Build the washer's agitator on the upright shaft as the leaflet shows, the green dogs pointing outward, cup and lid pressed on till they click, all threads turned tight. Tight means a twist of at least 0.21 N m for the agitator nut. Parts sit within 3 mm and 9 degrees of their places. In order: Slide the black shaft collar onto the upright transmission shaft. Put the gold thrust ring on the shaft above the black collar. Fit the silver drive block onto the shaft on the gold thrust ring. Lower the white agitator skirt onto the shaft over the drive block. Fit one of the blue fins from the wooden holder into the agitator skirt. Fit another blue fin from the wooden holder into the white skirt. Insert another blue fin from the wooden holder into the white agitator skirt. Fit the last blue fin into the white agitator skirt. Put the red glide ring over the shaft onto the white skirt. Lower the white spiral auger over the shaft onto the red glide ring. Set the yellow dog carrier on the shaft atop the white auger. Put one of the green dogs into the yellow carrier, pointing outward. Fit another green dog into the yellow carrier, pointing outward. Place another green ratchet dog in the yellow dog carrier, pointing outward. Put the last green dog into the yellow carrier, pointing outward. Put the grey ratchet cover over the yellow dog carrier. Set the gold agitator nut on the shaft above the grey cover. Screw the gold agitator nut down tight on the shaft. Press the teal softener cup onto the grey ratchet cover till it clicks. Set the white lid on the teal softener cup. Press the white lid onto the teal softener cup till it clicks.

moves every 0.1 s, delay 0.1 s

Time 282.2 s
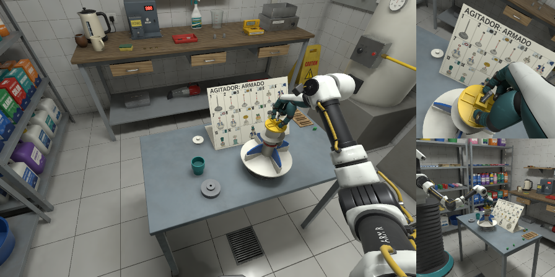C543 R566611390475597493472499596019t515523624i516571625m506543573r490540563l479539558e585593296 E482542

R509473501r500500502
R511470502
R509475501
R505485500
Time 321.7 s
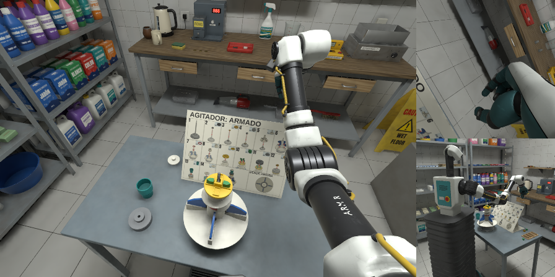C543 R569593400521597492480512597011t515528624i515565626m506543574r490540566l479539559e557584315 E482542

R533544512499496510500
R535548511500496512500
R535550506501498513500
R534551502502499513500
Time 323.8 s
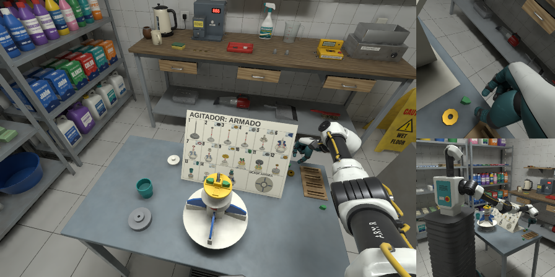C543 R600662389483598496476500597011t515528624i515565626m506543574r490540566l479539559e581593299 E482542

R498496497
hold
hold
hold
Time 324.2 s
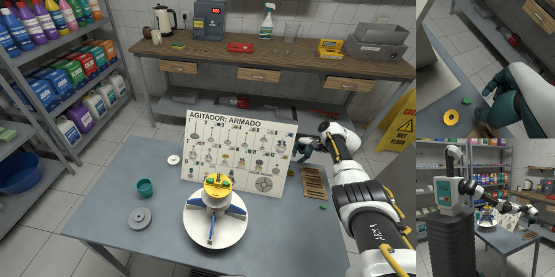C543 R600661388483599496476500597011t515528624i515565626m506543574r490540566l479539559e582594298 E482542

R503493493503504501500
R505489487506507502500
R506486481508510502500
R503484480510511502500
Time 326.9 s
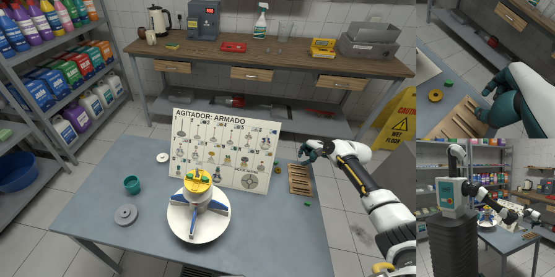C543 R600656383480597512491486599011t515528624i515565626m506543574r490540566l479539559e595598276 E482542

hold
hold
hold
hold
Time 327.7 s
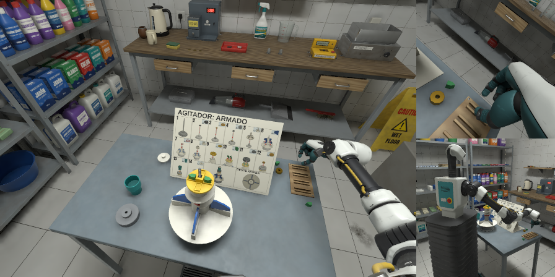C543 R601656382480597511491487599011t515528624i515565626m506543574r490540566l479539559e597598276 E482542

R461512526491490498500
R462511523491490497500
R473505515493493498500
hold
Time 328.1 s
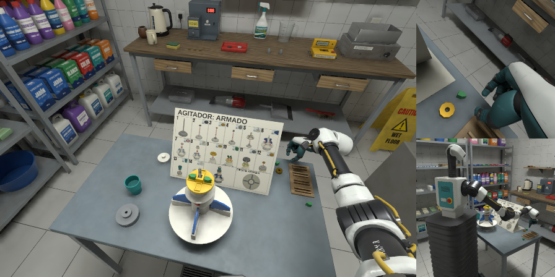C543 R590661390482598499480497598011t515528624i515565626m506543574r490540566l479539559e582600291 E482542

hold
R501498497
hold
hold
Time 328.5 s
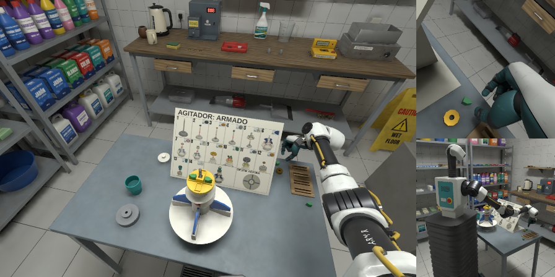C543 R588661392483598496477500597011t515528624i515565626m506543574r490540566l479539559e578599296 E482542

R493508499501500499500
R488518499
R486524499
R488519499500499500500
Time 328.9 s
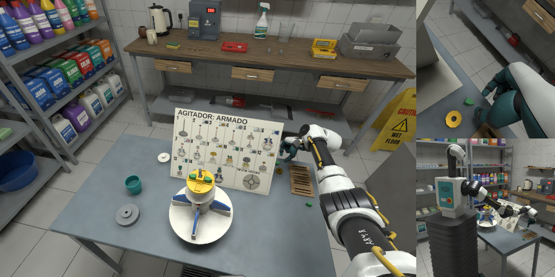C543 R586665392483599496477500597011t515528624i515565626m506543574r490540566l479539559e576600296 E482542

R491515498
R493512497
R496506497
hold
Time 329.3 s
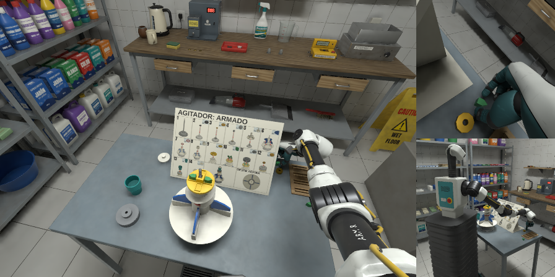C543 R582672392483598496476500597011t515528624i515565626m506543574r490540566l479539559e571599300 E482542

hold
R499497498
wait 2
Rt500505500i501494500
hold
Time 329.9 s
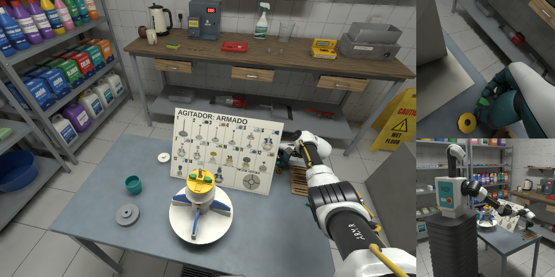C543 R582673392483599496476500597011t515528624i515565626m506543574r490540566l479539559e570599300 E482542

Rt500505500i501494500
Rt500505500i501494500
Rt500505500i500494500
Rt500502499i500497499
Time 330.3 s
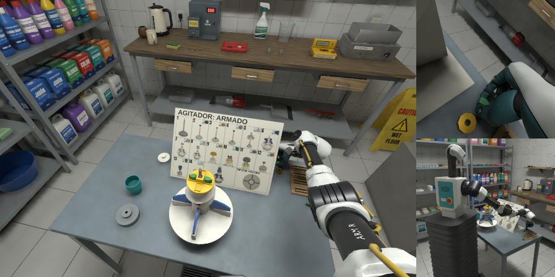C543 R582673392483599496476500597002t515534625i516559626m506543574r490540566l479539559e570599300 E482542

Rt501506498i501493497m500500499r500500499l500500499
Rt501510496i502490495m500500497r500500497l500500497
Rt501512496i502489496
Rt501512496m500500497r500500497l501500497
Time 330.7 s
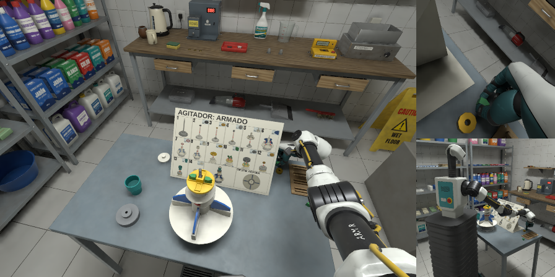C543 R582673392483599496476500597001t515534625i516557626m506543574r490540565l479539559e570599300 E482542

Rm500500497r500500497l501501498
Rm500500497l501501498
Rm500500497r500500497l500500498
R499496498
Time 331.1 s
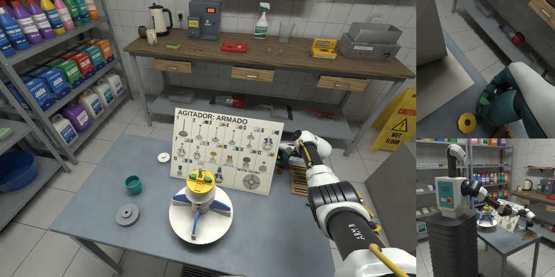C543 R582673392483599496476500597000t515535624i516557625m506544569r490540561l479540555e570599300 E482542

R500486498i502488496m500500497r500501497l500500498
R500474498
R502459495499498501500m500500497l500501498
R504449493497494504500m500500497r499501498
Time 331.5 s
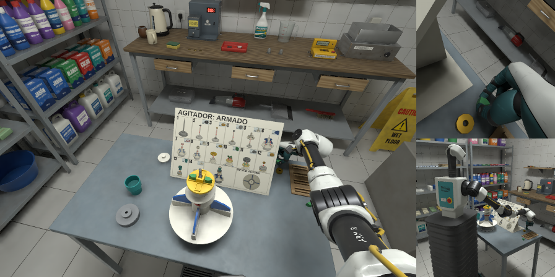C543 R582671392483599496476500597000t515535624i516557626m506544567r490541558l479540553e573601297 E482542

R507441490496490507500
R508439487495487509500
R508438485495486510500t502511497m500501499r500502499l500501499
R508438484496485510500
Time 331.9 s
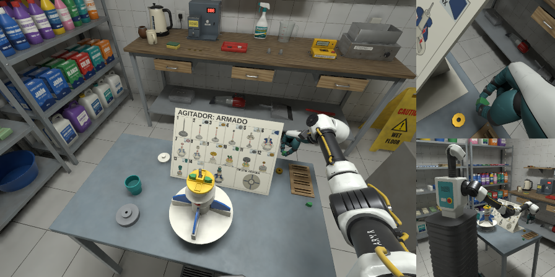C543 R584650389478597490465502594000t515535624i517557626m506544563r490542556l478541551e582596295 E482542

R506439483497484511500
R503438482498483512500
R497439482500482513500
R491439482502482513500
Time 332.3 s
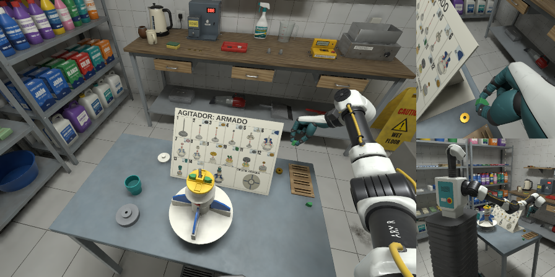C543 R586627383468593480447500585001t515535624i517557626m506545563r490543556l478542550e589585298 E482542

R479445484504481513500
R468450487506481512500
R459460492508481510500
R457469495508484508500
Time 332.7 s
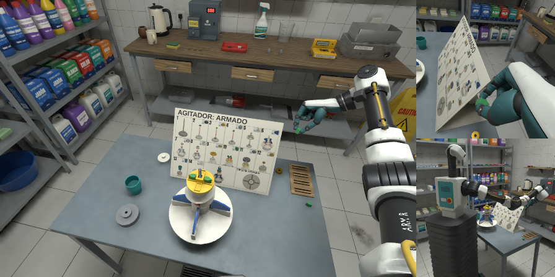C543 R579607377459588475429487569001t515535624i517557626m506545563r490543556l478542550e591579300 E482542

R469482497505490506500
hold
hold
hold
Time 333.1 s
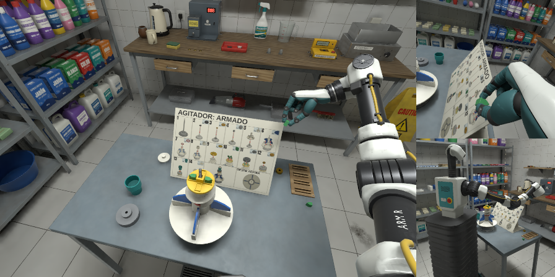C543 R568599376456587475421476556001t515535624i517557626m506545563r490543556l478542550e589579301 E482542

hold
B497502502
B490508509
B479516518
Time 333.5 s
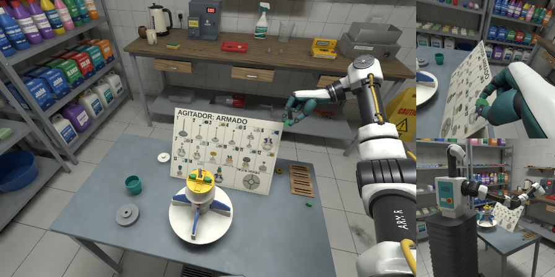C544 R568599376456586475421476557001t515535624i517557626m506545563r490543556l478542550e589579301 E482542

B468524528
Rt503512496i501489496 B458531535
B451536541
B449537543
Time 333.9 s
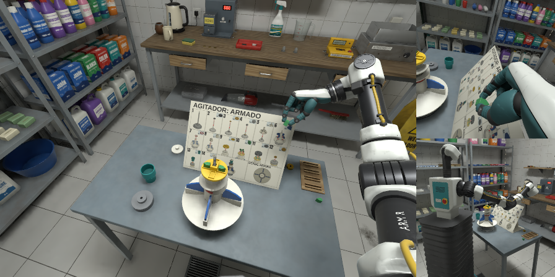C544 R567599375456586475421476556001t515535624i516557626m506545563r490543556l478542550e589579298 E482542

B449537544
B452535541
B456531537
B465525530
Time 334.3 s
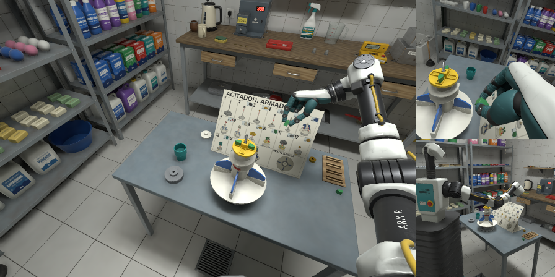C543 R568599377456586475421476557001t516535624i516557625m506545563r490543556l478542550e590579302 E482542

B476518521
B487510511
hold
Rt501511497
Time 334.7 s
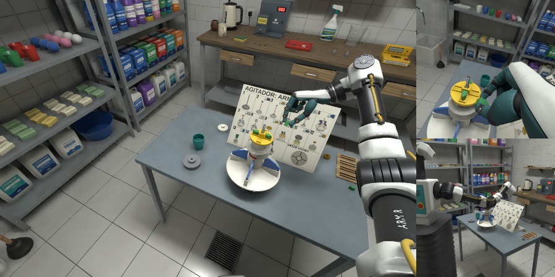C543 R569599377456586476421476556001t516535624i516557625m506545563r490543556l478542550e590579304 E482542

hold
hold
hold
hold
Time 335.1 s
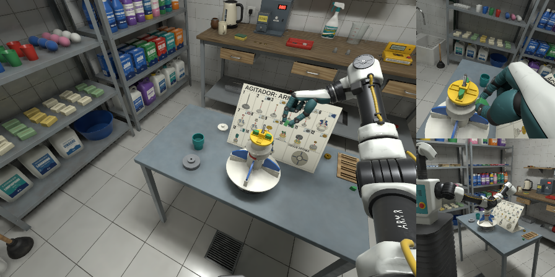C544 R568600376456586475421476557001t516535624i516557625m506545563r490543556l478542550e589579301 E482542

hold
hold
hold
hold
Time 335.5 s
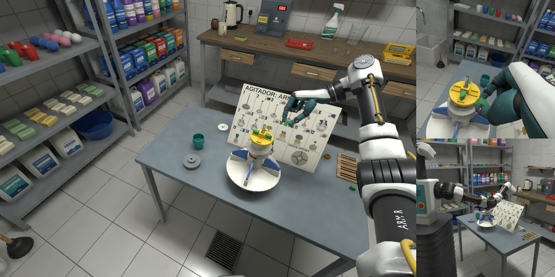C543 R568599377456586475421476557001t516535624i516557625m506545563r490543556l478542550e589579302 E482542

hold
R484497501503497502500
R470498504506495504500
R460504505508493505500
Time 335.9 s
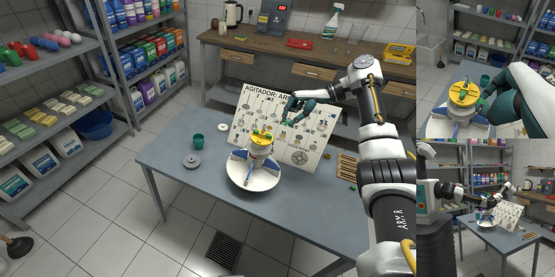C543 R567599377456586476421475556001t516535624i516557625m506545563r490543556l478542550e589579302 E482542

R462511503508494504500
R474517499
R488519496
R497513495501500500500
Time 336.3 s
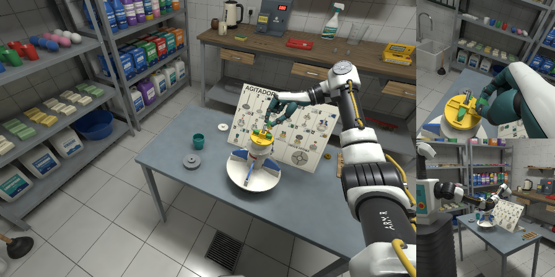C543 R553603379453586480418466547001t516535624i516557625m506545563r490543556l478542550e584585302 E482542

hold
Rt500512496
hold
hold
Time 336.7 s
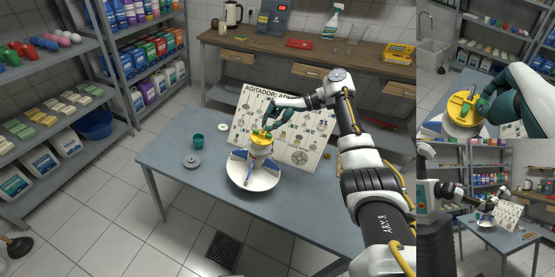C543 R553607378453586481418466546001t516535624i516557625m506545563r490543556l478542550e584587301 E482542

R499500498502502499500
R498502498504504498500
R498504497
R498504497
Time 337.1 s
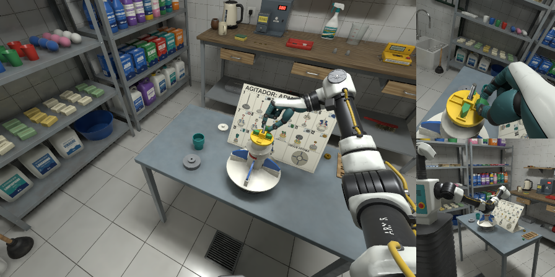C543 R553607378453587484419466548001t515535624i516557625m506545563r490543556l478542550e586588299 E482542

R500503498500503500500
R501500499500505500500
R503499498500507500500
R502498497501507499500
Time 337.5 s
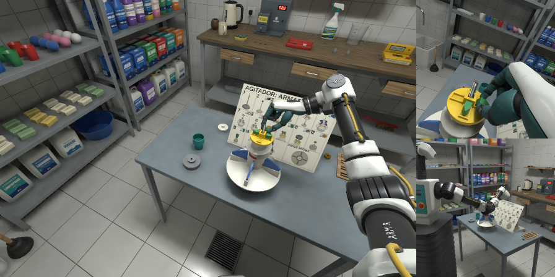C543 R553609378453587487421466551001t515535624i516557626m506545563r490543556l478542550e588589296 E482542

R499498497501506492500
R496497498501504484500
R493498499501502479500
R493498499501502478500
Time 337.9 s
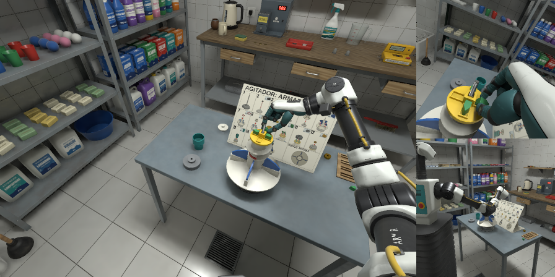C543 R553609378458590490423470556001t515535624i516557626m506545563r490543556l478542550e590590293 E482542

R493498499501502478500
R494499499501502479500
R495499499501501486500
R497500499500498493500
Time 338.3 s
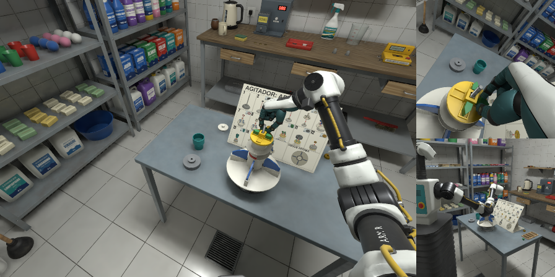C543 R552609378484598492419492558001t515535624i516557626m506545563r490543556l478542550e583594297 E482542

R498500499500492498500
R497500499500487500500
R497499500500489500500
R498499500500494500500
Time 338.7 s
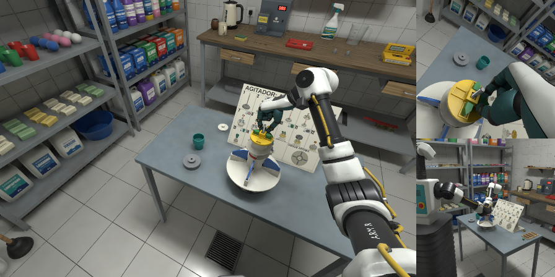C543 R551610378494599492414499551001t515535624i516557626m506545563r490543556l478542550e579594300 E482542

R498499499
hold
hold
R500495499
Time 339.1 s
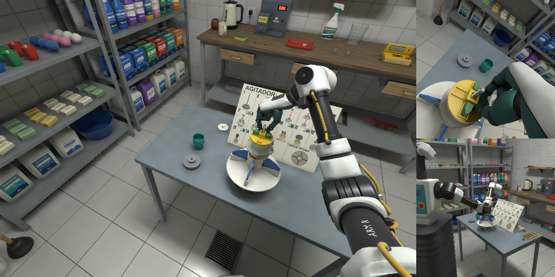C543 R551610378495599491412499547001t515535624i516557626m506545563r490543556l478542550e577594301 E482542

R500491499500500501500
R502490499499500508500
R504492500498499515500
R506495500497499520500
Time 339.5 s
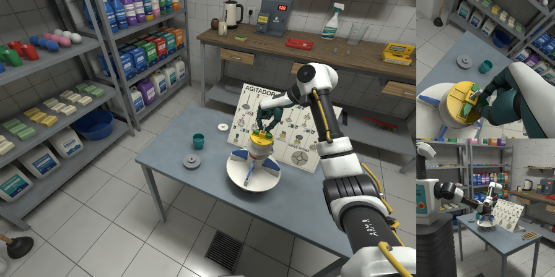C543 R551608378492599491412497547001t515535624i516557626m506545563r490543556l478542550e578593301 E482542

R506496500497498521500
R505497500497498522500
R505496500498498521500
R503497500499499514500
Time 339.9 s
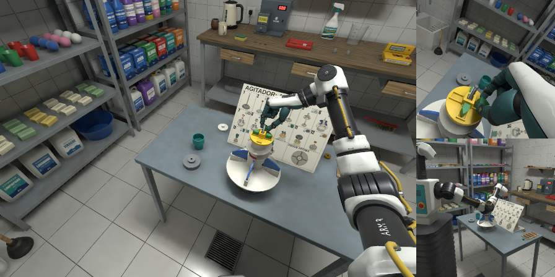C543 R552607379466593486414475545001t515535624i516557626m506545563r490543556l478542550e584589300 E482542

hold
hold
hold
hold
hold
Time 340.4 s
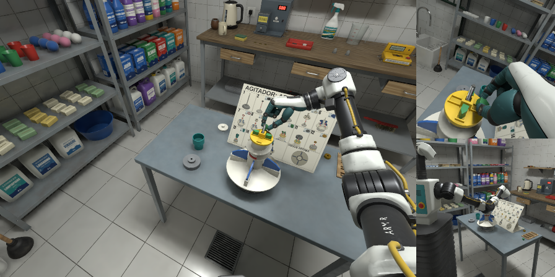C543 R552606379455588485418465545001t515535624i516557626m506545563r490543556l478542550e585587300 E482542

R499499498
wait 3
R498501497500501500500
R498503496500502500500
R498505496
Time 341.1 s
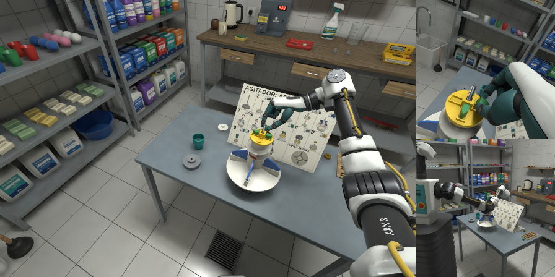C543 R552607379455588485418465545001t515535624i516557626m506545563r490543556l478542550e585587299 E482542

R499504497501502500500
R501503498501504500500
R502500498501508500500
R503500497500510500500
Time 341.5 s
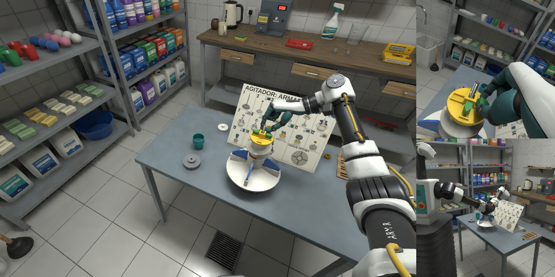C543 R552609378454588488420465548001t515535624i516557626m506545563r490543556l478542550e587589297 E482542

R502499497500510499500
R500499497500507492500
R496499498501504484500
R493498498501503479500
